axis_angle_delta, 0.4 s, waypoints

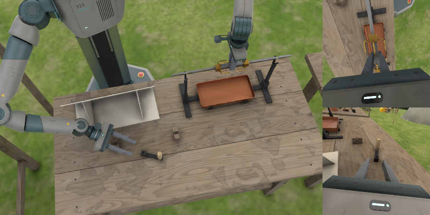R 622 -123 51, 60 65 -47, 73 -68 0, 48. L 570 438 266, 0 0 -100, -95 32 0, 18. Base. Camera 1164 -158 1492, -41 16 -90, 46 88 -5

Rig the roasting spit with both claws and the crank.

right position: 4.0 4.2 -3.1
left position: 0.0 0.0 0.2; gripper: 0.0
base: 0.0 0.0 0.0
